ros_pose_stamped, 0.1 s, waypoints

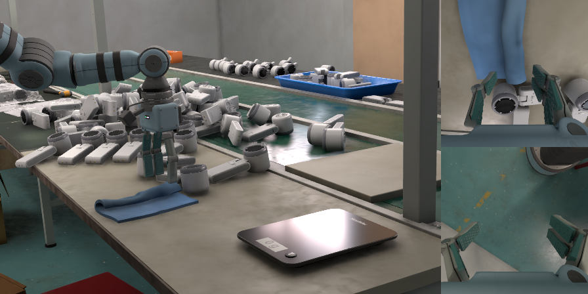R 430 -354 865, 0 0 -100, 0 100 0, 120. L 379 499 803, 0 -1 -100, -78 62 0, 68. Camera 908 -738 1163, -30 93 -23, 95 29 -6
right_pose: {position: {x: 0.4295, y: -0.3540, z: 0.8652}, orientation: {x: 0.000, y: 1.000, z: 0.000, w: 0.001}}
right_gripper: {position: 0.1199}
left_pose: {position: {x: 0.3794, y: 0.4993, z: 0.8032}, orientation: {x: 0.434, y: -0.901, z: 0.001, w: 0.003}}
left_gripper: {position: 0.0682}

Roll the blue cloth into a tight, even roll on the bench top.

right_pose: {position: {x: 0.4295, y: -0.3543, z: 0.8641}, orientation: {x: 0.000, y: 1.000, z: 0.000, w: 0.001}}
right_gripper: {position: 0.1200}
left_pose: {position: {x: 0.3812, y: 0.4996, z: 0.8044}, orientation: {x: 0.434, y: -0.901, z: 0.000, w: -0.001}}
